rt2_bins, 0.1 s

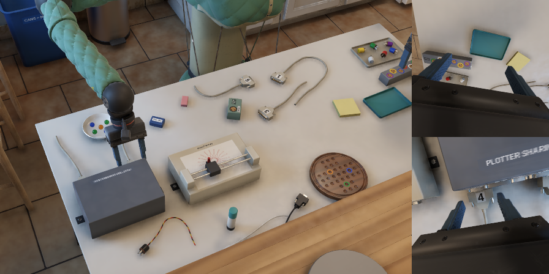R 668 -753 54, 34 -1 -94, -2 -100 0, 66. L 781 216 200, 0 0 -100, 0 -100 0, 110. Camera 1605 -1052 1283, -57 33 -75, 46 89 5

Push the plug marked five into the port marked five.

0 120 134 144 128 128 133 61 128 128 128 128 128 128 0
